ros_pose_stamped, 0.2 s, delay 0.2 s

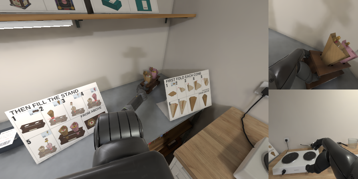R 380 -337 373, 35 74 -58, 91 -10 41, 63, tips 15 8 125, 24 85 125, 6 85 125, -10 41 66, -22 39 60. L 316 836 50, 76 50 -41, 55 -84 0, 45, tips 16 -15 124, 22 -75 125, 7 -75 124, -10 -43 56, -22 -42 51. Base. Head 75 36. Camera 14 85 615, 20 78 -59, 97 -25 -1
right_pose: {position: {x: 0.3805, y: -0.3373, z: 0.3728}, orientation: {x: -0.599, y: -0.656, z: -0.439, w: 0.137}}
right_gripper: {position: 0.0625}
right_thumb: {thumb_x: 0.0153, thumb_y: 0.0077, thumb_z: 0.1247}
right_index: {index_x: 0.0236, index_y: 0.0852, index_z: 0.1253}
right_middle: {middle_x: 0.0063, middle_y: 0.0852, middle_z: 0.1253}
right_ring: {ring_x: -0.0099, ring_y: 0.0406, ring_z: 0.0660}
right_little: {little_x: -0.0217, little_y: 0.0388, little_z: 0.0596}
left_pose: {position: {x: 0.3164, y: 0.8358, z: 0.0495}, orientation: {x: -0.804, y: -0.240, z: -0.521, w: 0.158}}
left_gripper: {position: 0.0454}
left_thumb: {thumb_x: 0.0164, thumb_y: -0.0146, thumb_z: 0.1243}
left_index: {index_x: 0.0224, index_y: -0.0748, index_z: 0.1252}
left_middle: {middle_x: 0.0068, middle_y: -0.0751, middle_z: 0.1243}
left_ring: {ring_x: -0.0103, ring_y: -0.0428, ring_z: 0.0555}
left_little: {little_x: -0.0223, little_y: -0.0422, little_z: 0.0510}
base: {forward: 0.0000, left: 0.0000, turn_left: 0.000}
head: {pan: 1.316, tilt: 0.634}

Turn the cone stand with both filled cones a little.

right_pose: {position: {x: 0.3797, y: -0.3369, z: 0.3732}, orientation: {x: -0.599, y: -0.655, z: -0.439, w: 0.137}}
right_gripper: {position: 0.0624}
right_thumb: {thumb_x: 0.0156, thumb_y: 0.0074, thumb_z: 0.1247}
right_index: {index_x: 0.0236, index_y: 0.0854, index_z: 0.1250}
right_middle: {middle_x: 0.0064, middle_y: 0.0855, middle_z: 0.1253}
right_ring: {ring_x: -0.0100, ring_y: 0.0407, ring_z: 0.0660}
right_little: {little_x: -0.0213, little_y: 0.0391, little_z: 0.0592}
left_pose: {position: {x: 0.3234, y: 0.8520, z: 0.0506}, orientation: {x: -0.812, y: -0.208, z: -0.527, w: 0.137}}
left_gripper: {position: 0.0253}
left_thumb: {thumb_x: 0.0172, thumb_y: -0.0282, thumb_z: 0.1224}
left_index: {index_x: 0.0224, index_y: -0.0629, index_z: 0.1232}
left_middle: {middle_x: 0.0058, middle_y: -0.0651, middle_z: 0.1233}
left_ring: {ring_x: -0.0104, ring_y: -0.0430, ring_z: 0.0552}
left_little: {little_x: -0.0219, little_y: -0.0423, little_z: 0.0512}
base: {forward: 0.0000, left: 0.0001, turn_left: 0.000}
